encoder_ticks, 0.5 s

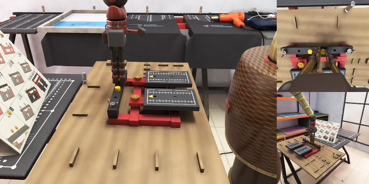R joints -2 19 36 88 0 36 -8, 594 21 104, 0 0 -100, 17 -98 0, 17. Torso joints 261. Camera 370 729 461, 18 -85 -50, -98 -21 -1
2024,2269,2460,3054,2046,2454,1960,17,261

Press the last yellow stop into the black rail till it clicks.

2024,2276,2464,3051,2046,2445,1960,10,261
